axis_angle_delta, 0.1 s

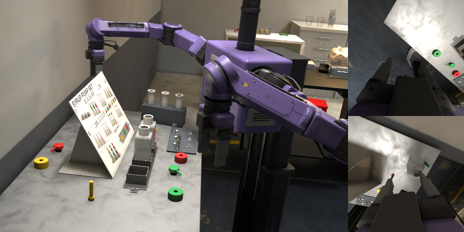R 489 -539 214, 0 0 -100, 15 -99 0, 74. L 309 390 262, 0 0 -100, 16 -99 0, 74. Base. Camera 706 1242 705, -30 -89 -35, -95 29 8

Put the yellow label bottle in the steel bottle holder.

right position: 0.0 -1.2 -0.4; rotation: 0.00 0.00 -1.00 7.5; gripper: 7.9
left position: 0.0 0.0 0.0
base: 0.0 0.0 0.0
